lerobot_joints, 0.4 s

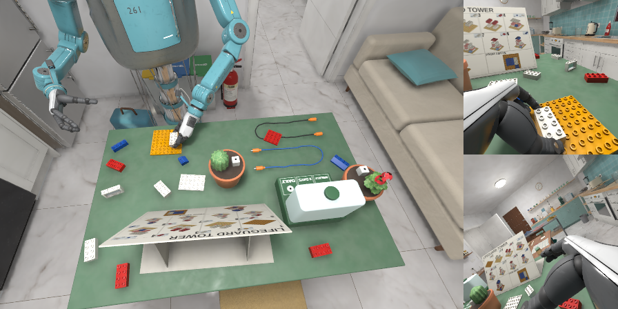R joints -26 13 29 119 89 -40 15, 372 -315 211, 55 81 -22, 83 -55 3, 96, tips 15 -12 123, 21 106 124, 4 106 125. L joints 45 17 -82 70 49 -17 51, 447 -63 22, -18 -60 -78, -94 33 -3, 39, tips 19 -9 124, 15 -80 125, 6 -45 63. Torso joints 472. Base. Camera 1017 -58 756, -47 22 -85, 40 92 1
{"right_j1.pos": -26.4, "right_j2.pos": 12.9, "right_j3.pos": 28.8, "right_j4.pos": 119.1, "right_j5.pos": 88.9, "right_j6.pos": -39.9, "right_j7.pos": 15.2, "right_grip.pos": 100, "right_thumb_x.pos": 15.0, "right_thumb_y.pos": -12.0, "right_thumb_z.pos": 123.1, "right_index_x.pos": 21.2, "right_index_y.pos": 105.6, "right_index_z.pos": 124.3, "right_middle_x.pos": 4.0, "right_middle_y.pos": 106.3, "right_middle_z.pos": 125.3, "left_j1.pos": 44.6, "left_j2.pos": 17.0, "left_j3.pos": -82.3, "left_j4.pos": 70.2, "left_j5.pos": 48.8, "left_j6.pos": -16.7, "left_j7.pos": 51.2, "left_grip.pos": 40, "left_thumb_x.pos": 19.2, "left_thumb_y.pos": -8.7, "left_thumb_z.pos": 124.2, "left_index_x.pos": 14.5, "left_index_y.pos": -80.1, "left_index_z.pos": 125.1, "left_middle_x.pos": 6.4, "left_middle_y.pos": -44.9, "left_middle_z.pos": 62.7, "t1.pos": 472.1, "forward.pos": 0.0, "left.pos": 0.0, "turn_left.pos": 0.0}

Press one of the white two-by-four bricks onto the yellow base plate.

{"right_j1.pos": -26.2, "right_j2.pos": 13.1, "right_j3.pos": 28.6, "right_j4.pos": 119.1, "right_j5.pos": 88.6, "right_j6.pos": -39.8, "right_j7.pos": 15.6, "right_grip.pos": 100, "right_thumb_x.pos": 15.0, "right_thumb_y.pos": -12.0, "right_thumb_z.pos": 123.1, "right_index_x.pos": 21.2, "right_index_y.pos": 105.6, "right_index_z.pos": 124.3, "right_middle_x.pos": 4.0, "right_middle_y.pos": 106.3, "right_middle_z.pos": 125.3, "left_j1.pos": 44.2, "left_j2.pos": 16.7, "left_j3.pos": -82.8, "left_j4.pos": 68.1, "left_j5.pos": 49.1, "left_j6.pos": -16.0, "left_j7.pos": 50.7, "left_grip.pos": 25, "left_thumb_x.pos": 18.0, "left_thumb_y.pos": -48.5, "left_thumb_z.pos": 115.4, "left_index_x.pos": 18.9, "left_index_y.pos": -43.9, "left_index_z.pos": 115.2, "left_middle_x.pos": 6.4, "left_middle_y.pos": -45.0, "left_middle_z.pos": 63.1, "t1.pos": 471.5, "forward.pos": -0.1, "left.pos": 0.3, "turn_left.pos": 0.0}
